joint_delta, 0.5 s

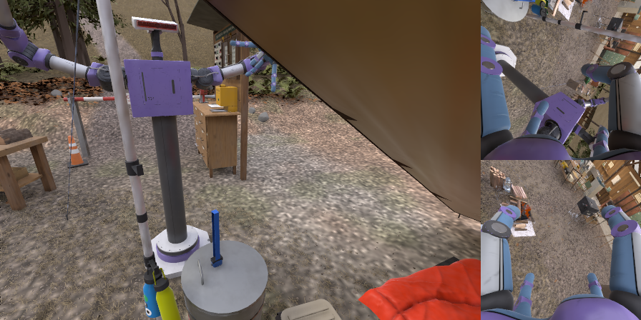R joints 40 109 107 -146 105 -70, 466 -697 1536, 62 -63 -47, -73 -68 -4, 195, tips 0 -110 179, 109 0 179, 0 109 179, -109 0 179. L joints 18 104 96 -59 111 -44, 443 398 1372, 7 -79 -60, 90 -20 38, 100, tips 0 66 179, 145 0 158, 0 -54 179, -145 0 158. Camera 1481 -53 1345, -87 34 -36, 36 93 1

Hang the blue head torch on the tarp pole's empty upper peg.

R502497500496503497500 L459359511580388640464t500477500i501500499m500514500r499500499
